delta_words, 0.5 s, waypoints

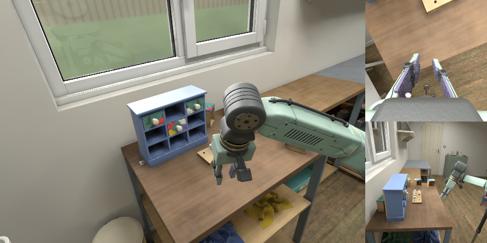R 76 396 404, -7 95 31, 99 3 14, 30. Base. Camera 528, -5 48 87, 100 10 0

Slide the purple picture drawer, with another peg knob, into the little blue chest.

R down 2 away 2 tipaway 0 B592437500
